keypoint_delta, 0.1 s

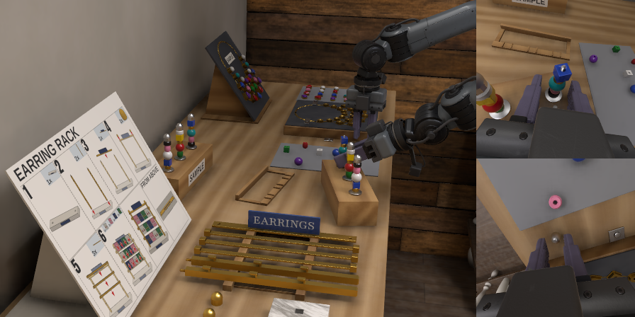R 334 619 1773, 0 100 0, -92 0 38, 25. L 242 577 1495, -80 50 33, 38 0 92, 40. Base. Camera 655, 0 36 93, 100 -1 0

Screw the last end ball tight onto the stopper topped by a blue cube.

R500516499 L499502500499500501499500501
